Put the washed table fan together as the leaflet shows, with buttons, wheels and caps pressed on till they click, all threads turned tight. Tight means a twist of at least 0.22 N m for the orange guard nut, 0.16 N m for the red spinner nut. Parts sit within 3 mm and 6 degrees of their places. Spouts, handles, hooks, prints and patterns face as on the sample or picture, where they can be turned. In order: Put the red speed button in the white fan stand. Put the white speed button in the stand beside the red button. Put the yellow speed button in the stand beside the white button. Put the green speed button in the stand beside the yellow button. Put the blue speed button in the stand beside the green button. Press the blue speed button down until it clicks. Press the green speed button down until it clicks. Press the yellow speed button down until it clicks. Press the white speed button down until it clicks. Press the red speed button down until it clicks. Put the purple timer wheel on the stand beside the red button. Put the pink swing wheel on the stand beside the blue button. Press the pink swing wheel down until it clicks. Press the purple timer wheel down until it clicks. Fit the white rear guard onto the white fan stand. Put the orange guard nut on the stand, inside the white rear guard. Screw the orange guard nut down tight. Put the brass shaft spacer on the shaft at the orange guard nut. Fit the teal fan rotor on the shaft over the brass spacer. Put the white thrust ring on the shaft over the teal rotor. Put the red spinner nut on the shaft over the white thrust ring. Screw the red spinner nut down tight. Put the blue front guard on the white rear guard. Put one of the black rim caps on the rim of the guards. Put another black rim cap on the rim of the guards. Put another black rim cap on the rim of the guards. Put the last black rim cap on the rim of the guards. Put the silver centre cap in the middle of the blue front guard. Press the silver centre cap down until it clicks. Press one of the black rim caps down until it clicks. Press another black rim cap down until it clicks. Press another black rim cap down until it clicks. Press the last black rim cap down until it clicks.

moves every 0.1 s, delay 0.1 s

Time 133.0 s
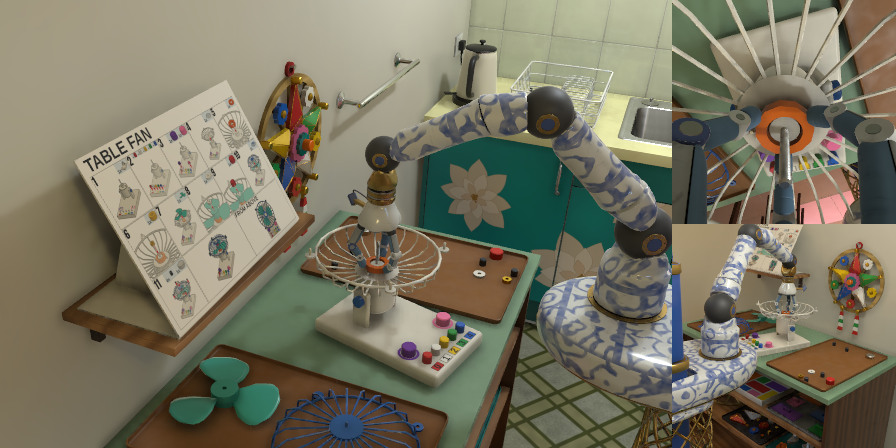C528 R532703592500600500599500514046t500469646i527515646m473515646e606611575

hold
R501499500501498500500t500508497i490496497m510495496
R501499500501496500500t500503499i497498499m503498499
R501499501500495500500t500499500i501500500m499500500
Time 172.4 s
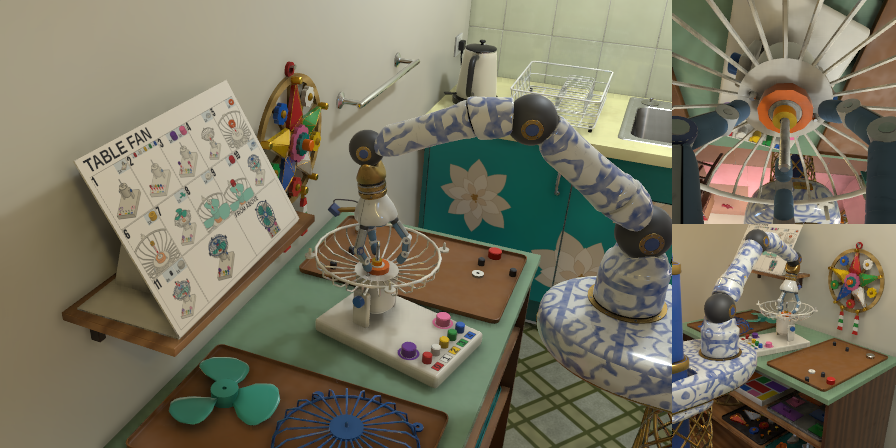C528 R535701592516598493570493571069t500457647i537522646m464521647e601616580

Rt500499500
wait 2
R500495500
R500486500
R501479500
R500475500
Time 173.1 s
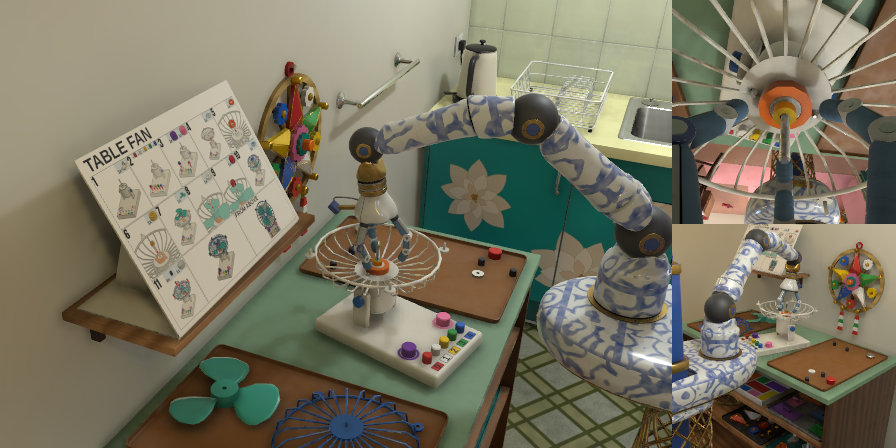C528 R535698592516598493570493571071t500456647i538522646m462522647e601616580

R500474500
R500474500
R506475497
R515475493
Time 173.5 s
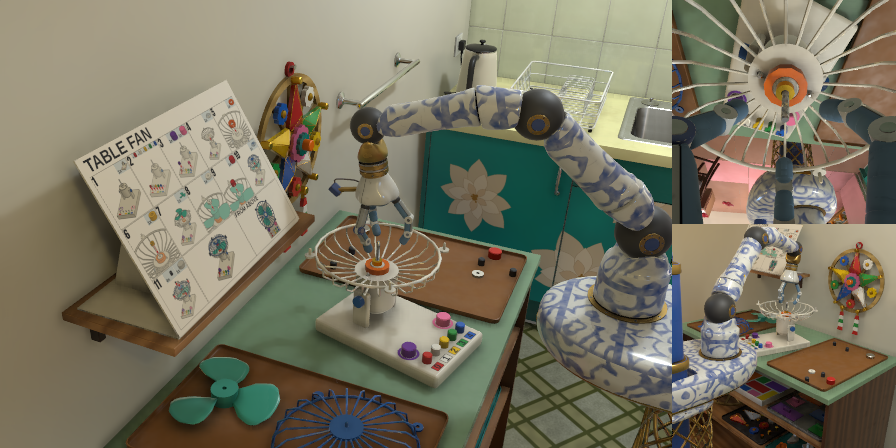C528 R535687592516598493570493571072t500456647i538522646m462522647e603613580

R521478490
R521483490
R515491493
R506496497
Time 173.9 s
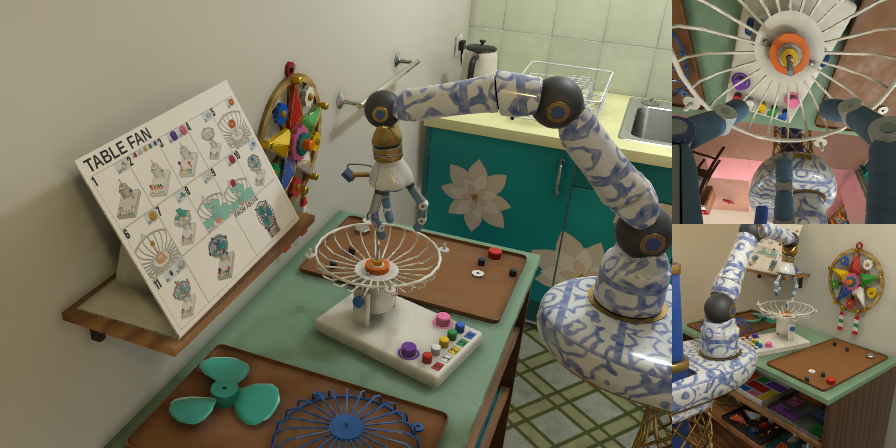C528 R542678588516599493570493571072t500456647i538522646m462522647e611606578

hold
hold
hold
R501500500 B500502500
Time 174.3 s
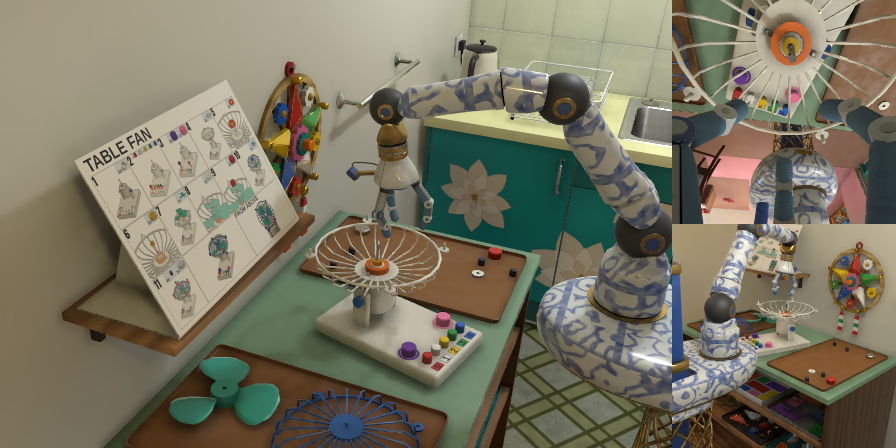C528 R544677588516598493570493571072t500456647i538522646m462522647e613605578

B500507500
B500514500
B501522500
B501529499
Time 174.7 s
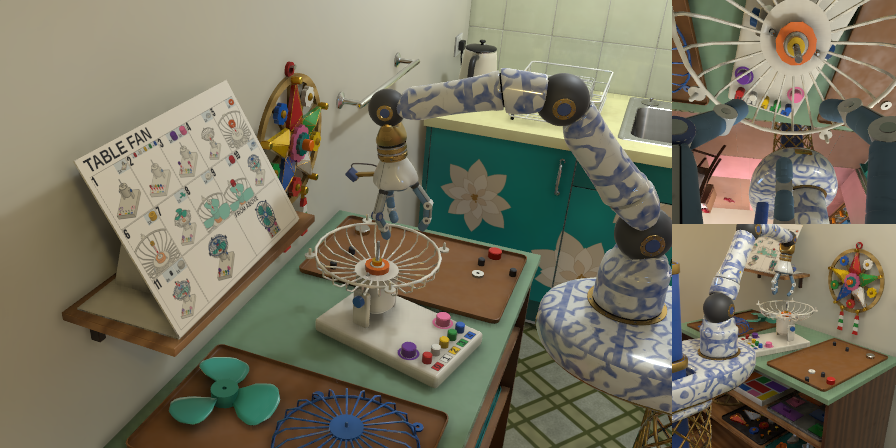C528 R543677585516598493570493571072t500456647i538522646m462522647e612605575

B501536499
B501541499
B501545500
B501548500
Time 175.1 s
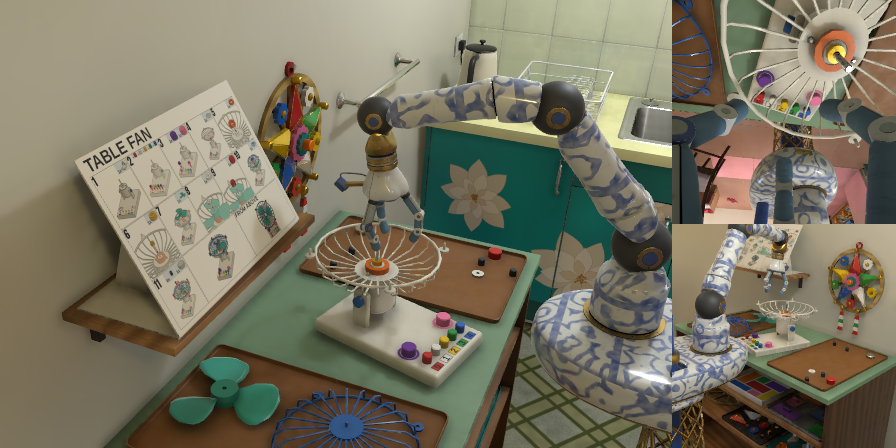C528 R537677572516598493570493571072t500456647i538522646m462522647e606605562

B501550499
B501552499
B501552499
B501549499
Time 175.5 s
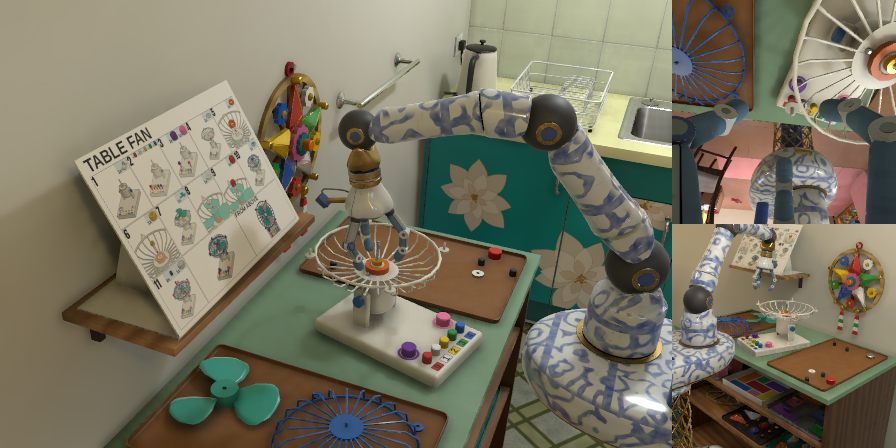C528 R528677553516598493571493570072t500456647i538522646m462522647e597605543

B501547499
B501543500
B501538500
B501532499
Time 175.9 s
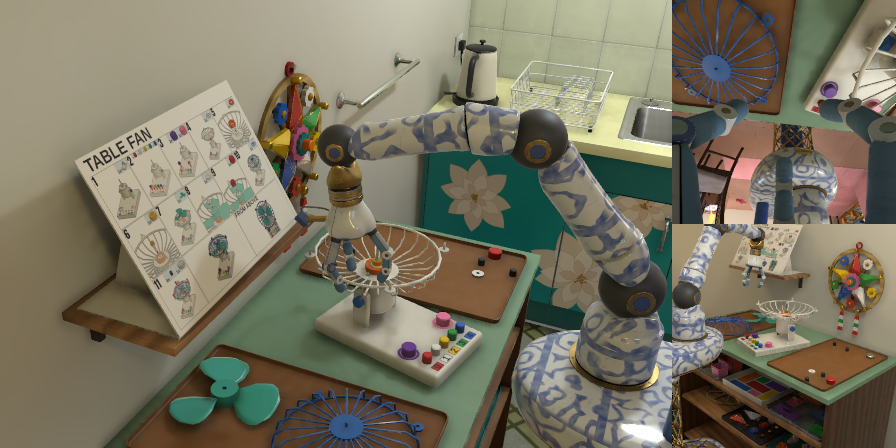C528 R519677535516598493571493570072t500456647i538522646m462522647e588605525

B501526499
B500519500
B500511500
hold
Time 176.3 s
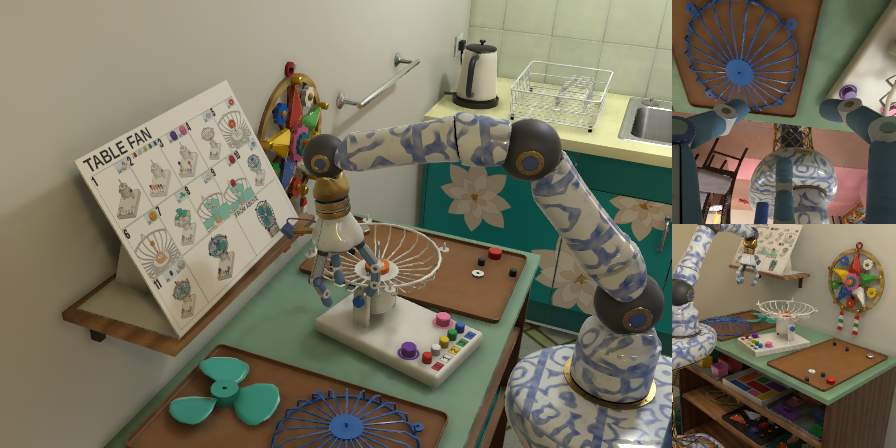C528 R514677524516598493571493570072t500456647i538522646m462522647e583605514

hold
hold
hold
hold
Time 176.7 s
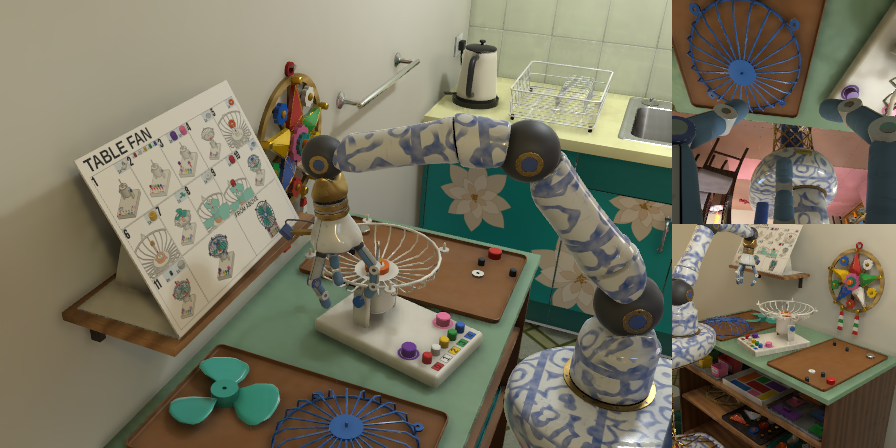C528 R514677524516598493571493570072t500456647i538522646m462522647e583605513

hold
R493510498501496503500
R486521493502491507500
R485532479503484511500
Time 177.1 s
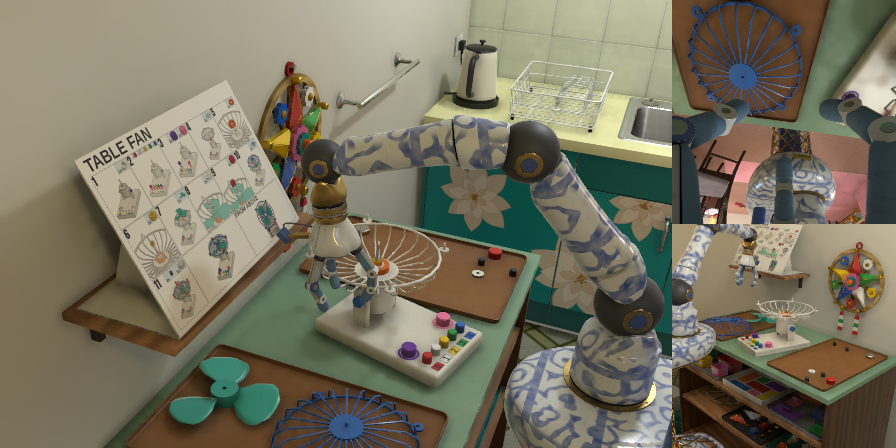C528 R512680523513599495568495573072t500456647i538522646m462522647e582605513

R486540469505477515500
R479545473506472515500
R467547485507469514500
R458545500509469513500
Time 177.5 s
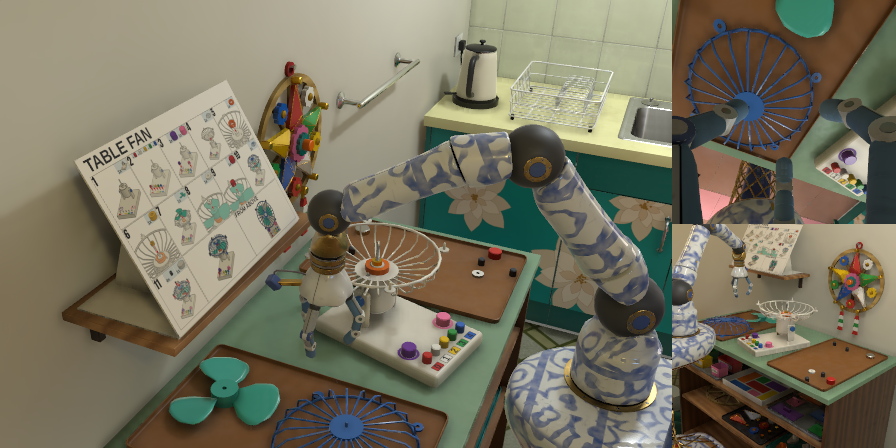C528 R503698513495600503539500592072t500456647i538522646m462522647e582605508

R454541509511469514500
R453538516514472517500
R452536520515476519500
R454533521513485517500
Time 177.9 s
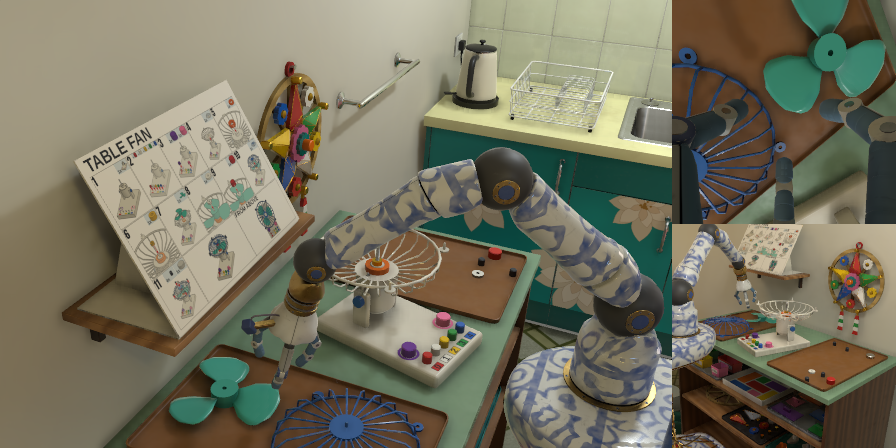C528 R482715517471595512499487599072t500456647i538522646m462522647e572614508

R456531521509492514500
R465525517505496509500
R477517513
R488509507
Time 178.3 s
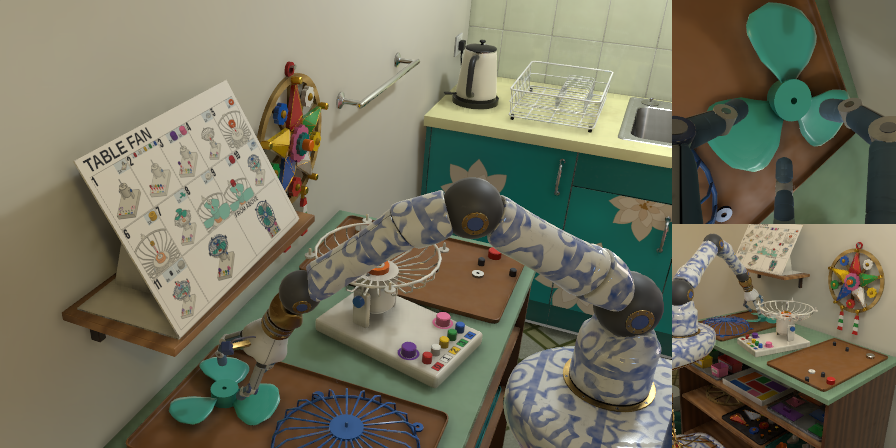C528 R465727524455587518491476596072t500456647i538522646m462522647e562627507

hold
hold
hold
R494508504
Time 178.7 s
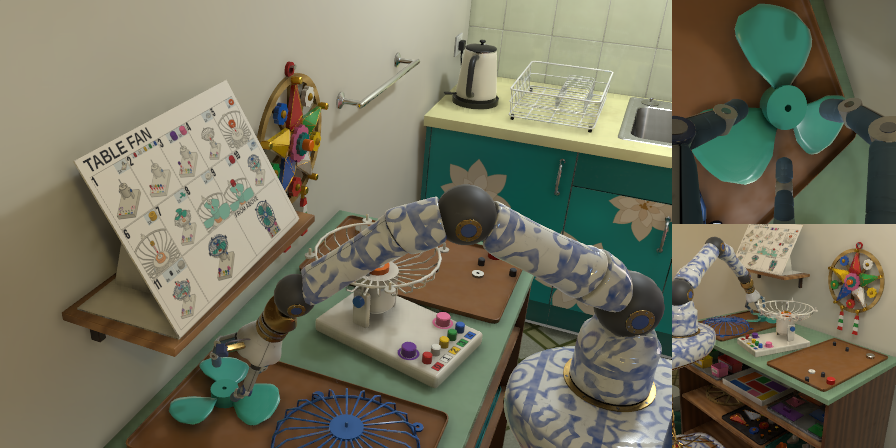C528 R463729525454587518491475596072t500456647i538522646m462522647e560630508

R488516507499500499500
R487520507499500497500
R489518506499500497500
R491516504499500498500
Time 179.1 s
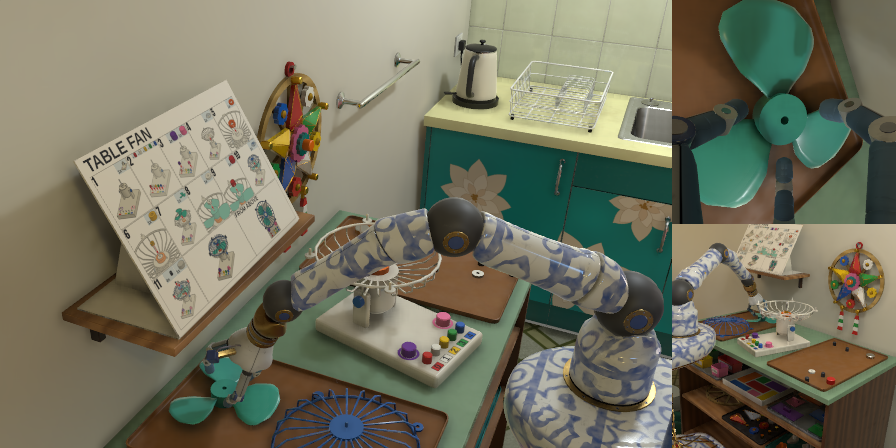C528 R459735528456588517490476597072t500456647i538522646m462522647e557637511

R493513503499500498500
R496507502
R499502501
hold
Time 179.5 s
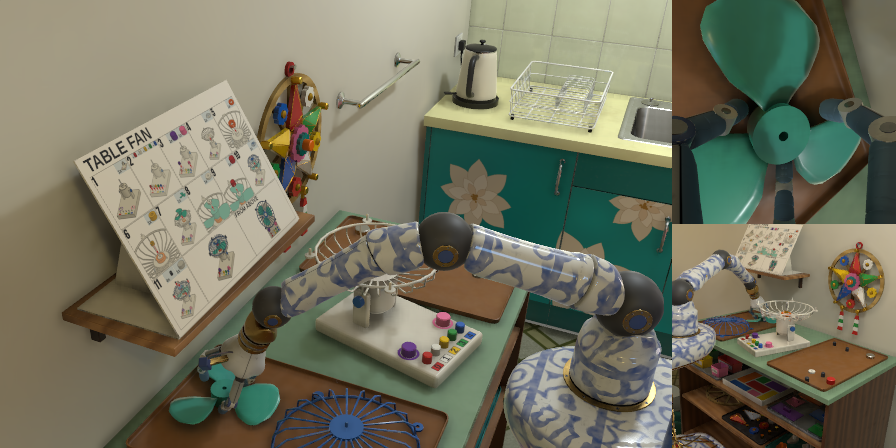C528 R456740529459590516490478597072t500456647i538522646m462522647e554645513

hold
Rt500503500i498499500m503498500
Rt500508500i493496500m507495500
Rt500512500i490494500m511494500
Rt500512500i490494500m510494500
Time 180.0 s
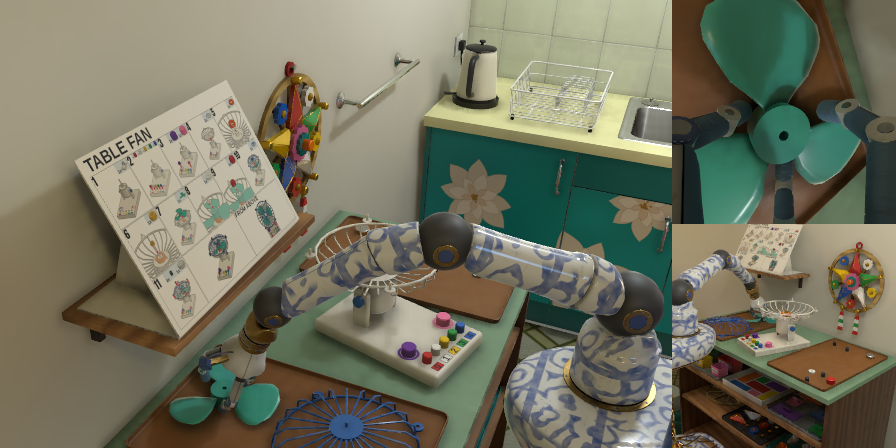C528 R456740529458590516490478597062t500461647i534520647m466519647e554645513

Rt500503499i496498499m505498498
Rt500505498i493496498m508495497
Rt500510496i488493495m514490494
Rt500512496i487493495m515490494
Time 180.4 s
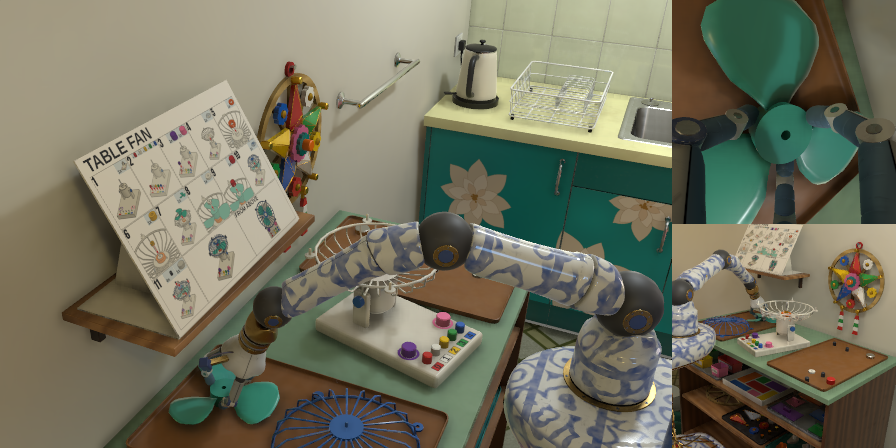C528 R456740529458590516490478597047t500467646i526515645m473517646e554645513

Rt500514496i489494496m515488494
hold
hold
R502496499500500501500m514487494
R504492498501500502500
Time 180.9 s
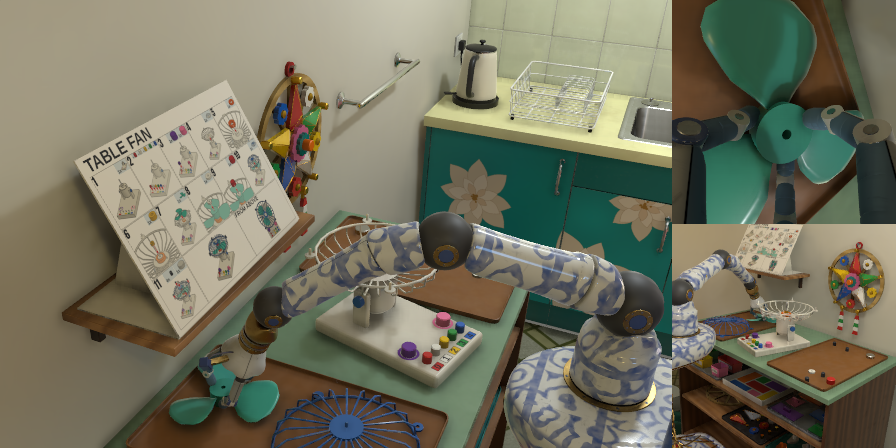C528 R456740529458589516490478597044t500468646i524514645m474517646e554645513

R505489498501500503500
R506490498501500503500
R503493499
R501497499m514486494
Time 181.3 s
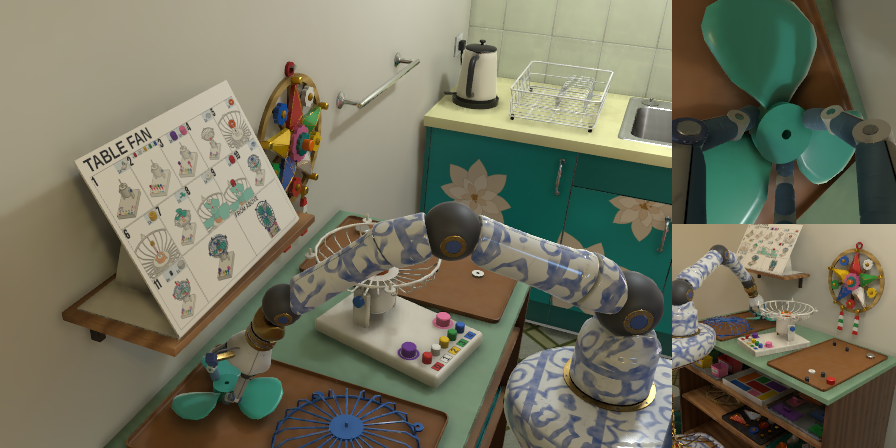C528 R458736528455587517491476597044t500468646i524514645m474517646e556639511

hold
hold
R504491498
R508482496
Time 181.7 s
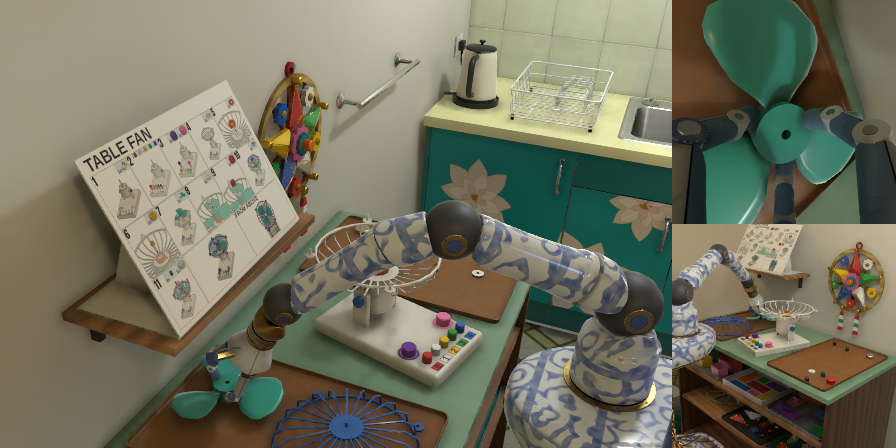C528 R459735528455588517491476597044t500468646i523514645m473516646e556639511

R511477495
R512475495i491493496m514485493
R515472495
R520467495
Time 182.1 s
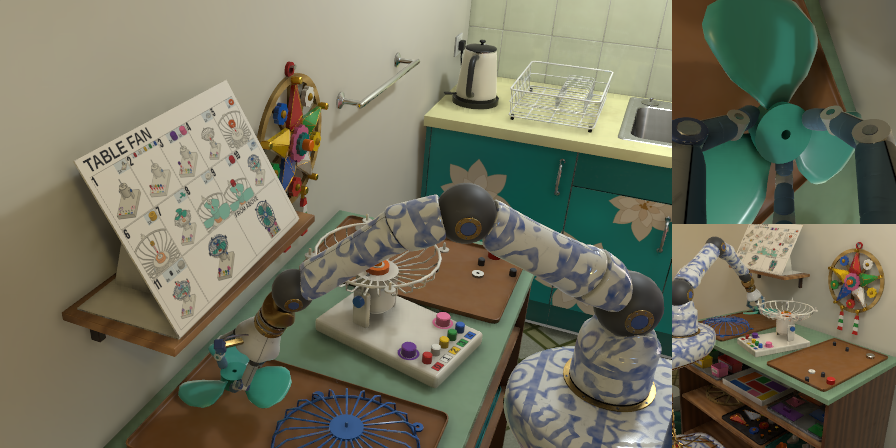C528 R463726526454587517491476597044t500468646i523514645m473516646e560630509

R527463496e526464500
R534461499
R539462504
R542464508
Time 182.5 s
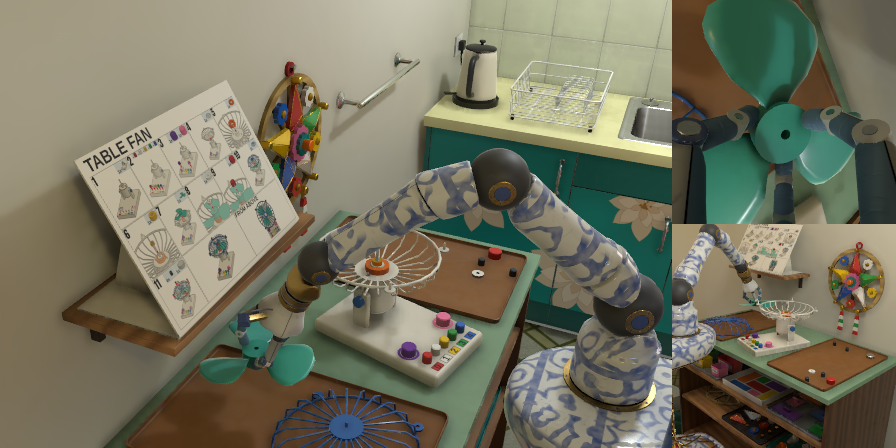C528 R476710525454587517491476597044t500468646i523514645m473515646e572615509

R542468513500501499500
R543470517500502499500
R543472520500506499500
R542475524500510499500
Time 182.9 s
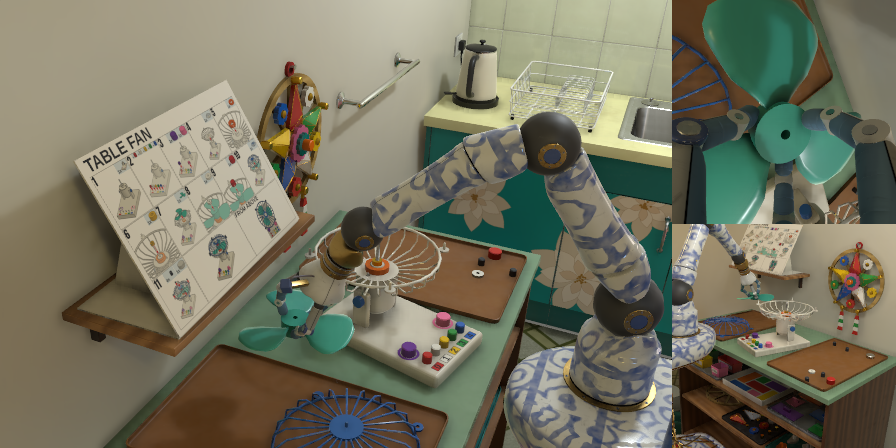C528 R494696531454587518493476597044t500468646i523514645m473515646e589600511

R541476527500513499500
R539477531500516500500i493493497m514485493
R537479535500517500500
R535481537499518499500
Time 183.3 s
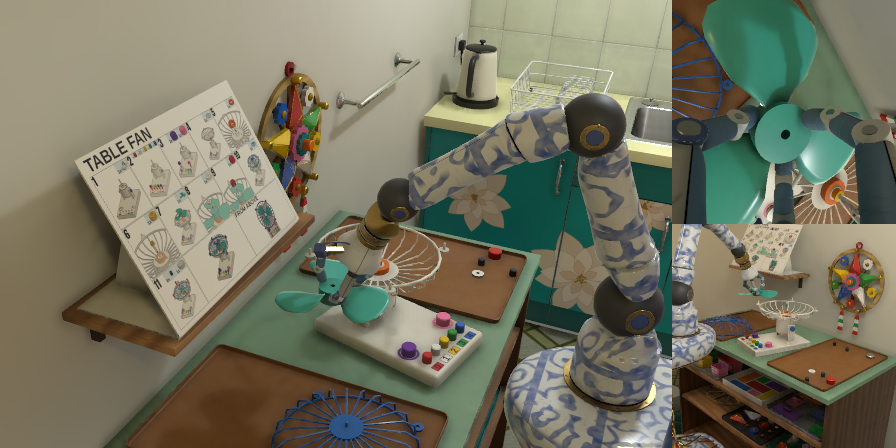C528 R511687544458587527512476596044t500468646i523513645m473515646e604593511

R532482540499519500500
R529483543500519500500
R526485546501518500500
R523487548501518500500
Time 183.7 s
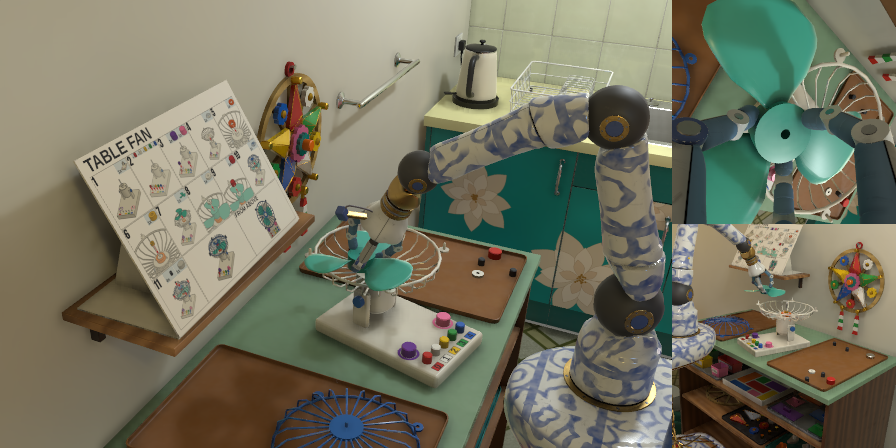C528 R524679562467587536537477590044t500467646i523513645m473515646e613590513

R519490550500517500500
R515493550500516500500
R512500547501513500500
R508506541501510500500
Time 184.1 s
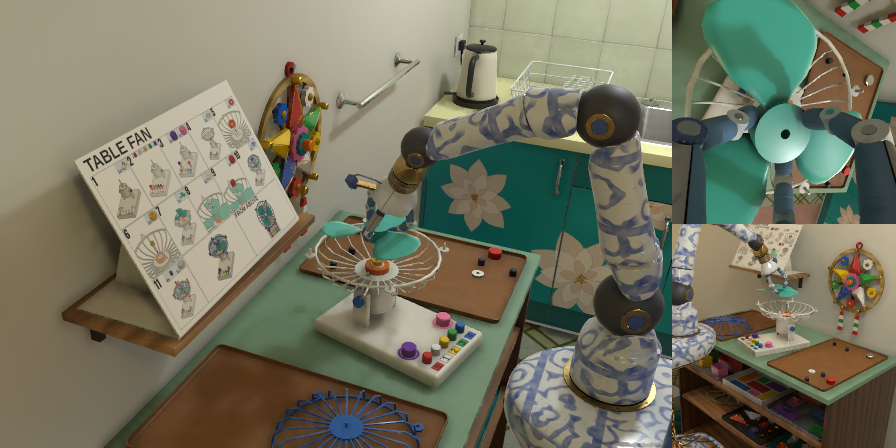C528 R531676583476587542558478578044t500467646i523513645m473515646e611591516

R504512525501506500500
R501515510501503500500i494494497
R500510501
R500504499500500500500
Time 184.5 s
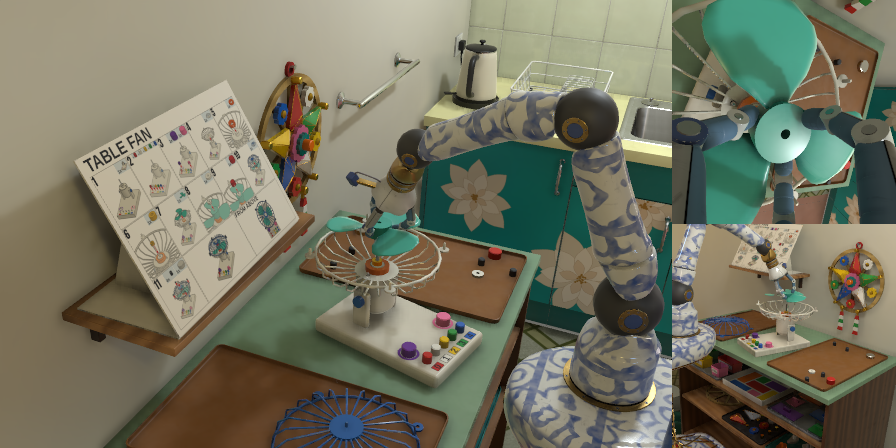C528 R533681593480587545564477573044t500467646i523513645m473515646e604593519

hold
hold
R500504500
R500509500500499499500
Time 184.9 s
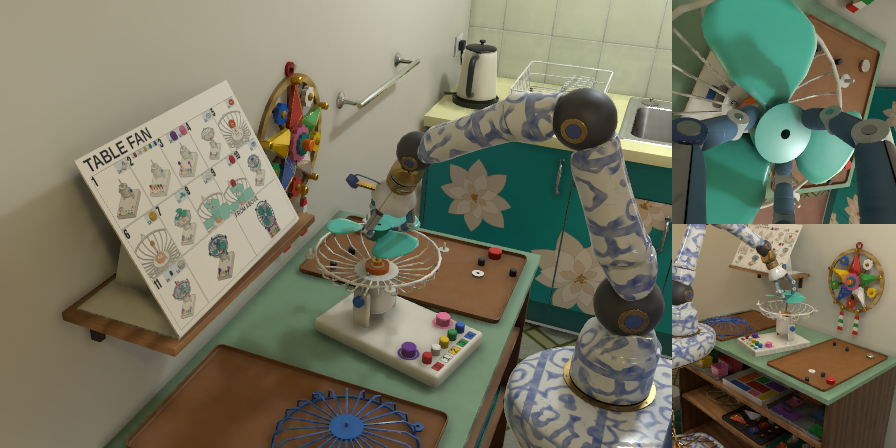C528 R533682592479587545564477573044t500467646i523513645m473515646e604593519

R500510500
R500508499
R501505500
hold
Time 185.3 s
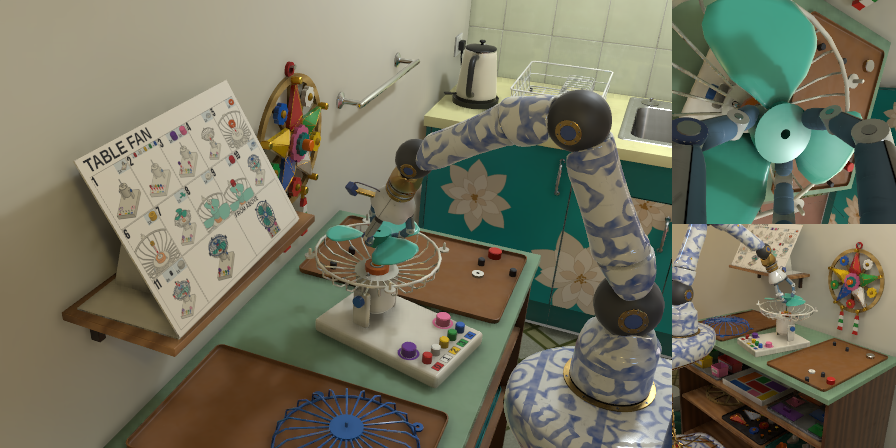C528 R533686592480587545563477574044t500467646i523513645m473515646e602594519

R500500500i495494497m513484493
hold
R500501499
R500510500
R500519500
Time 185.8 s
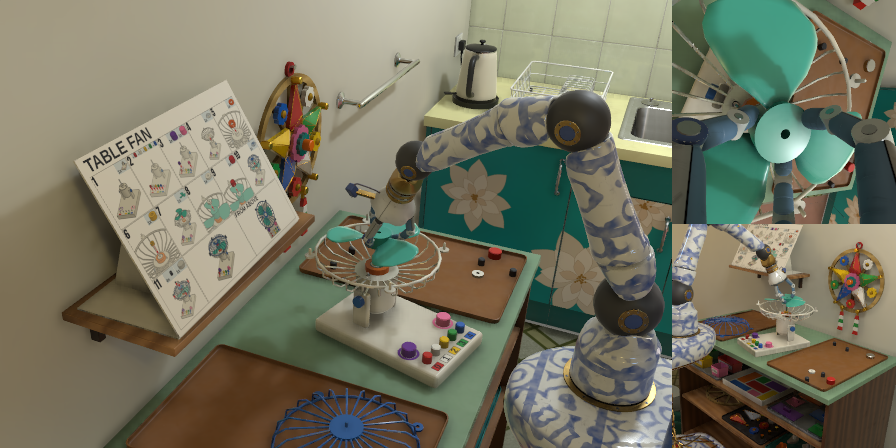C528 R533687592480587545563477574044t500467646i523513645m473515646e602594519

R500522500
R500520500
R501512500
hold
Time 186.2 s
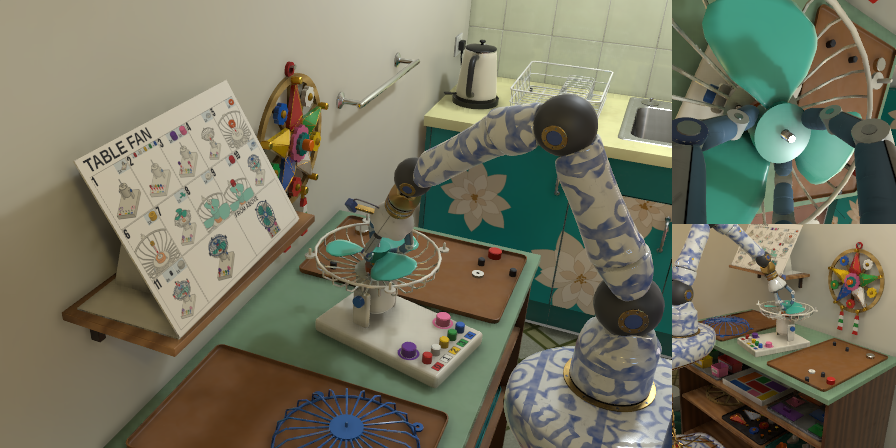C528 R533696592480587545563477574044t500467646i523513645m473515646e597596520

Rt499515495i496494498m514485493
hold
Rt499511496i497495498m511490495
Rt500504499i499499500m504496499
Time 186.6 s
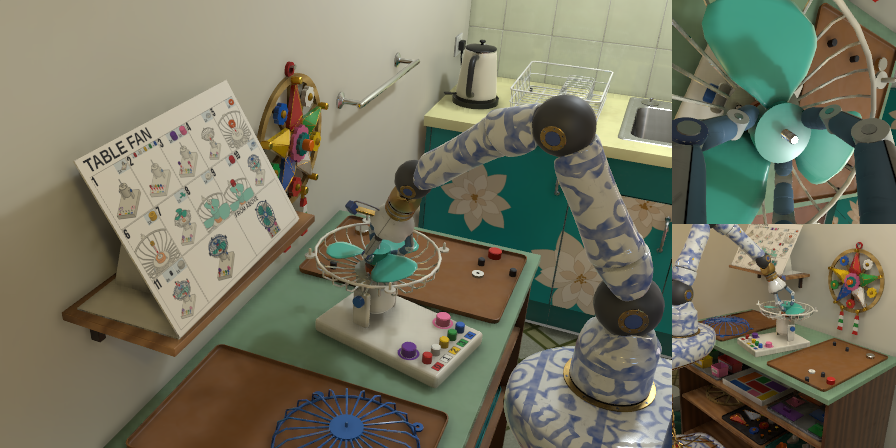C528 R533696593480587545563477574044t500467646i524512645m473515646e597597520

Rt500499500i500501500m499500500
Rt500499500i501501500m498500500
Rt500498500i502502500m498500500
R500500500t500498500i503502500m498500500
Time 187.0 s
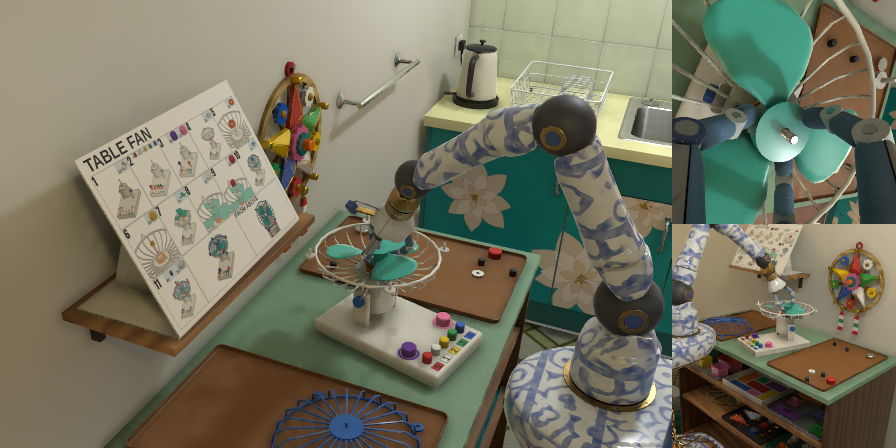C528 R533696593480587545563477574048t500465647i524513645m471516647e597597520

Rt500495500i507504501m495503500
Rt500492500i510507501m492505500
Rt500494500i509506501
hold
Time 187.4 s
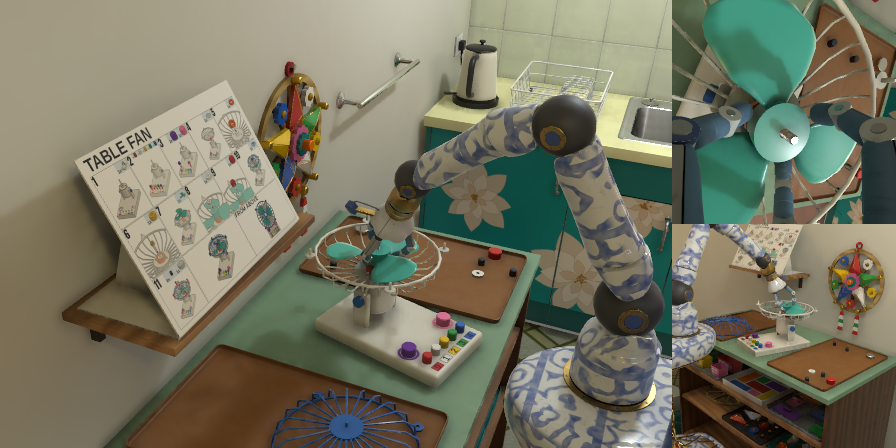C528 R533696593480587545563477574063t500459647i532518646m465519647e597597520

Ri503502500
Ri502501500
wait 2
R500498499
R501491498
R502483496
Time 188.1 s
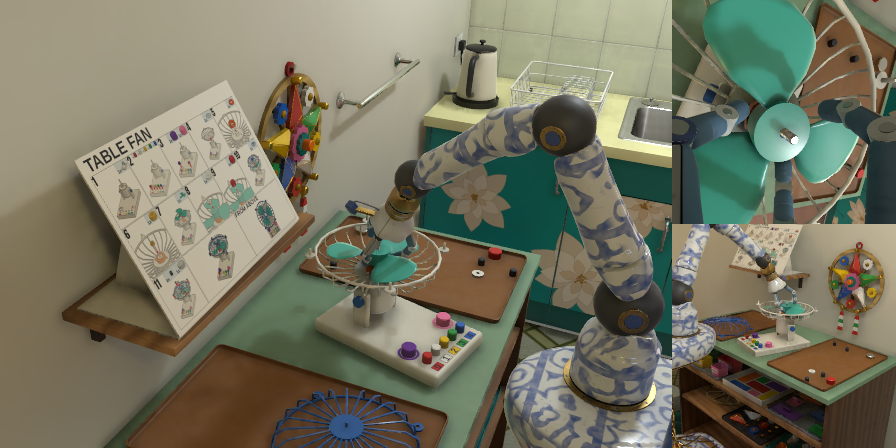C528 R533696592480587545563477574070t500457647i537521646m463521647e597597520

R502478495
R502477495
R502479495
R502482495
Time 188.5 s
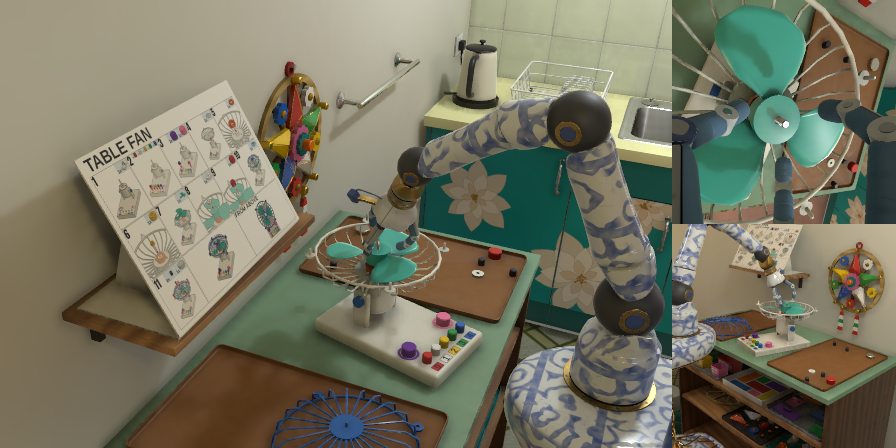C528 R534687590480587545563477574070t500457647i537521646m463521647e602594518

R501489497
hold
R500500501
hold
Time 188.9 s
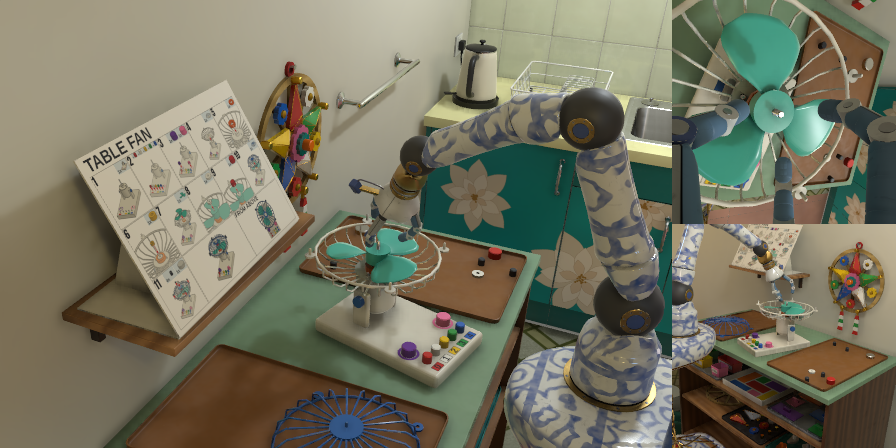C528 R534682589480587545563477574070t500457647i537521646m463521647e605593517

Rm500501500
Rt500494502i505503502m495503502
Rt500481503i516510503m484510503
Rt500472502i527516502m474515501
Rt500469498i528516498m473516498
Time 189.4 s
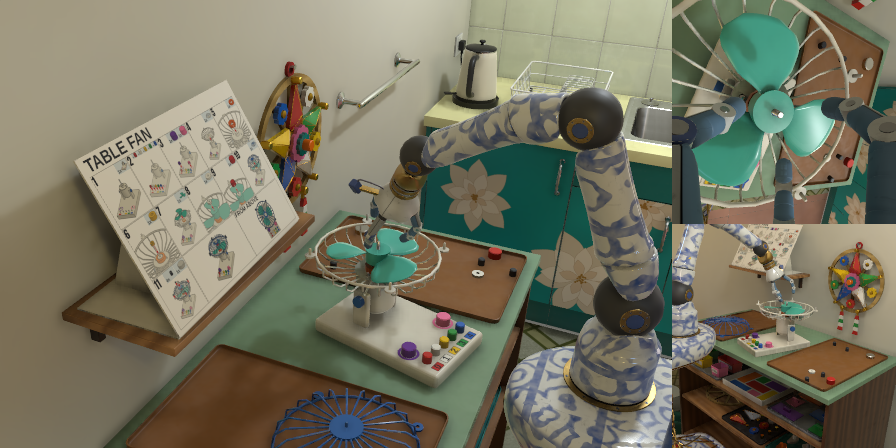C528 R534683589480587545563477574084t500449649i543525649m457525649e605593517

Rm481511497
Rt500488497
hold
Rt500499499
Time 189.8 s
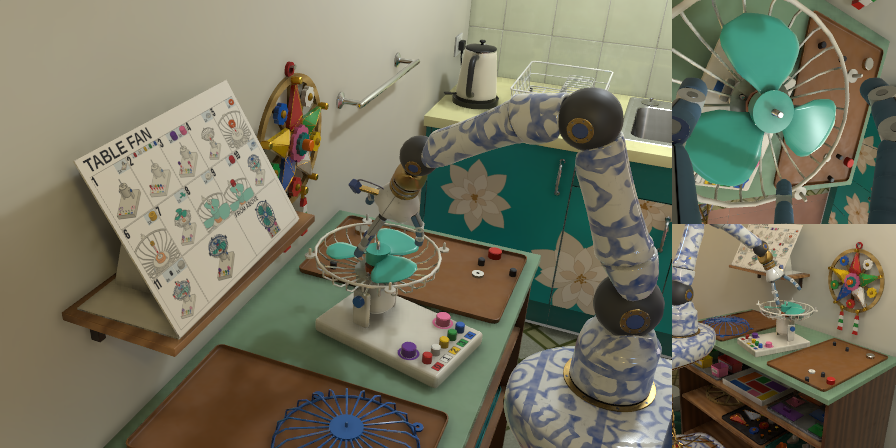C528 R534683589480587545563477574142t500419647i570540647m430540647e605593517

R502500501t500506500i498499500m502499500
R510500504497500499500t500514500i493496500m507496500
R520501507492500496500t500513500i490494500m510494500
R533502512485500493500t500510500i491495500m509495500
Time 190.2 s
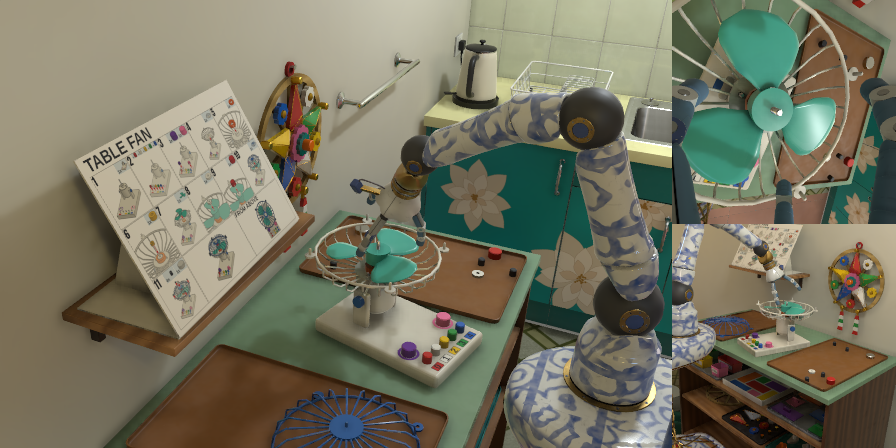C528 R536683590480588543563478574139t500424647i567539647m432539647e606592518

R542503516479500491500t500506500i491495499m508495499
R545503518476499490500t500504500i491495499m508495499
R543503516476499491500t500504500i490495500m509495500
R534502512482499493500t500505500i489494500m510494500
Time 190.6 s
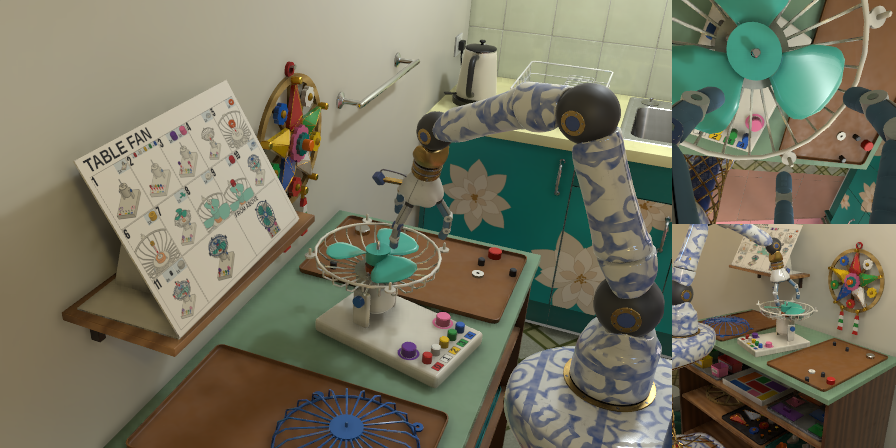C528 R552684596492598518560490579112t500435647i555532646m444532647e606594526

R524502508490500495500t500507500i489494500m510494500
R512501504495500497500t500508500i490494500m510495500
Rt500508500i490494496m510494498
R500500500500500500500t500508500i490494492m510494494
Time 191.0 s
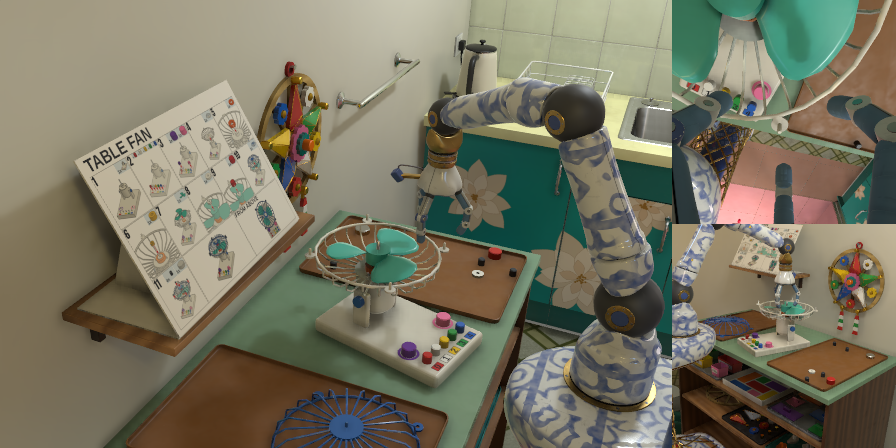C528 R563685599500600500559500581089t500443647i542525646m456525647e604597534

Rt500508500i489494488m510494490
Rt500509499i490494490m511494488
Rt500511493i496498494m509495491
Rt500512490i497498498m504498496
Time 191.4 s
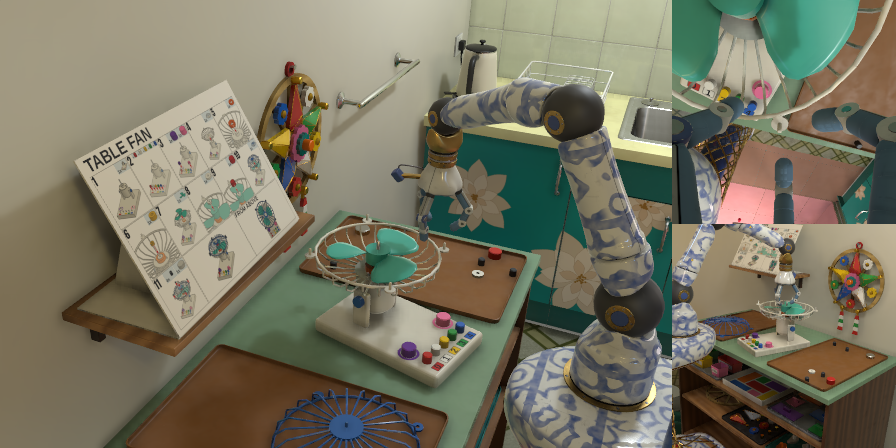C528 R563685599500600500559500581060t500454647i528517635m470517637e604597534

Rt500512488m502499499 B500498500
Rt500509494i498499499m502499499 B500491500
Rt500502502i494497498m506497498 B500480500
Rt500496503i500499500m501500500 B500469500
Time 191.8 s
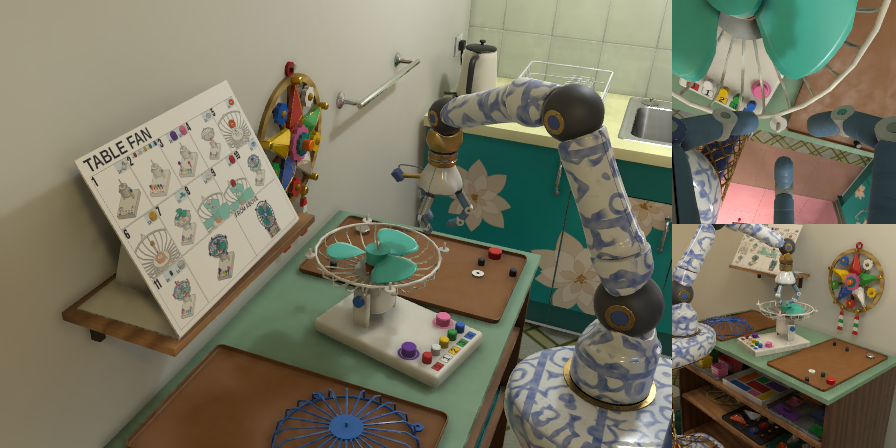C528 R563685600500600500559500581044t500469634i525515633m474515633e605597535

Rt500500497m499501501 B500461500
R501500501t500503495i502501501 B500455500
Rt500502498i497499499m502498499 B500450500
Rt500499500i500501500m499500500 B500449499
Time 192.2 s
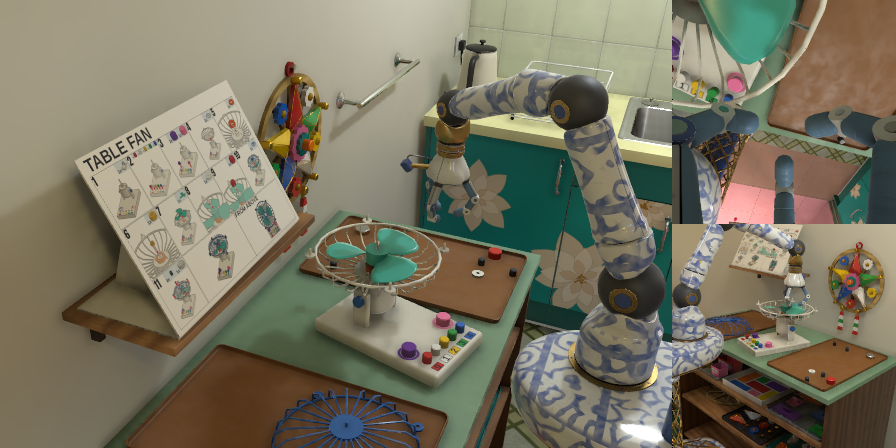C528 R570685615500600500559500581043t500469634i525514633m476514633e611597549

Rt500502499i499499499m501499499 B500452499
Rt500502499i502501501m498501501 B500457500
B500463500
B500472500
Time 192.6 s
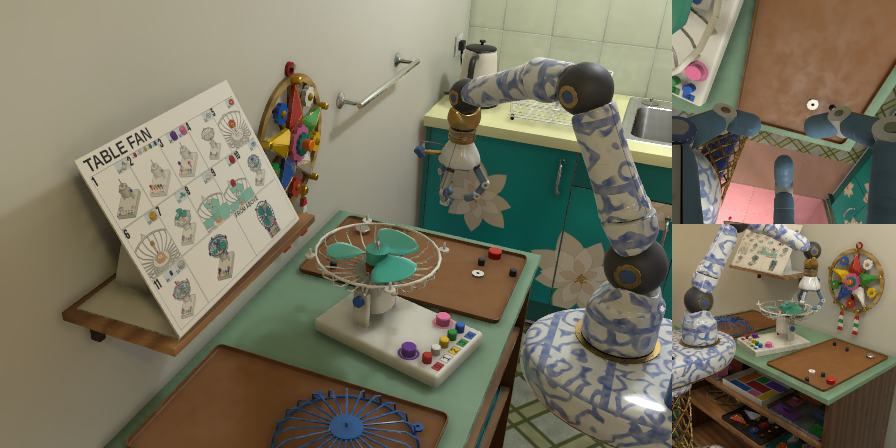C528 R579685634500600500559500580041t500470633i524514632m476514632e620597568

B500484500
hold
hold
hold
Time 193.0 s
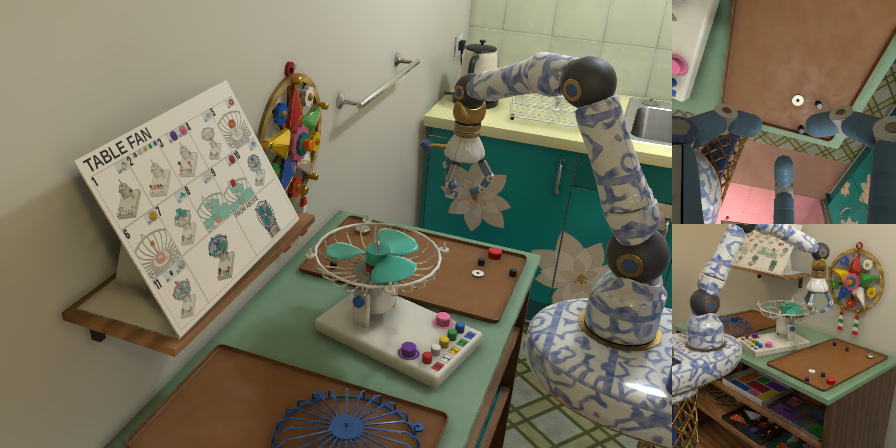C528 R582685641500600500559500580042t500471633i525514633m475514633e623597576

hold
R504509502
R509520502
R515533505
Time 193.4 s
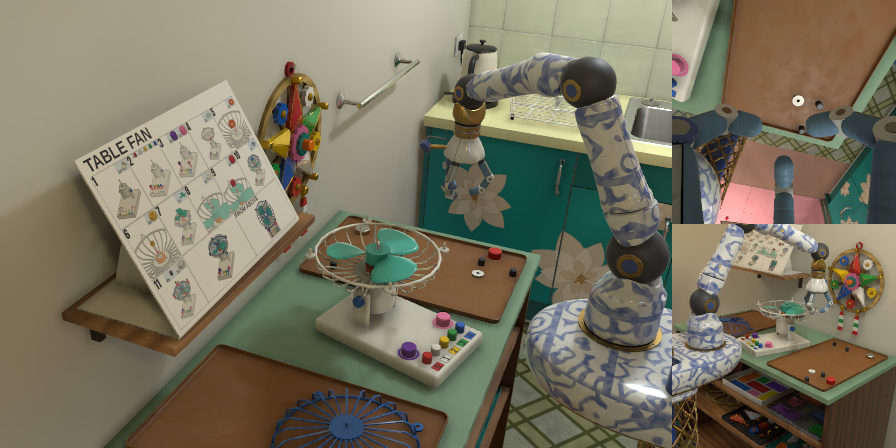C528 R582686641500600500559500580042t500471633i525514633m475514633e623597576

R520541506
R523548507
R524549507
R524551507
